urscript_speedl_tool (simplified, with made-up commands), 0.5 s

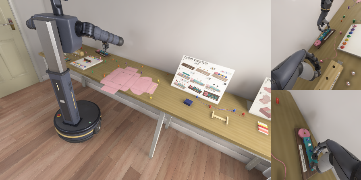R -343 661 1723, 1 100 0, -5 0 100, 29, tips 15 25 124, 24 69 125, 6 69 125, -10 42 59, -22 41 54. L -660 591 1709, 1 100 0, -84 1 -54, 19, tips 15 -30 125, 24 -63 125, 6 -64 126, -9 -41 62, -21 -39 57. Base. Camera 723, 5 59 81, 100 -8 0

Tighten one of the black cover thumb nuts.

right: speedl(in_tool([-0.005, 0.002, -0.001, 0.00, 0.01, -1.36]), a=5)
right: rq_move(179)
right: set_thumb([0.000, 0.000, 0.000])
right: set_index([0.000, 0.000, 0.000])
right: set_middle([0.000, 0.000, 0.000])
right: set_ring([0.000, -0.001, 0.003])
right: set_little([0.000, -0.002, 0.001])
left: speedl(in_tool([0.000, 0.000, 0.000, 0.00, 0.00, 0.00]), a=5)
left: rq_move(245)
left: set_thumb([0.000, 0.000, 0.000])
left: set_index([0.000, 0.000, 0.000])
left: set_middle([0.000, 0.000, 0.000])
left: set_ring([0.000, 0.000, 0.000])
left: set_little([0.000, 0.000, 0.000])
set_base([0.000, 0.000, 0.000])
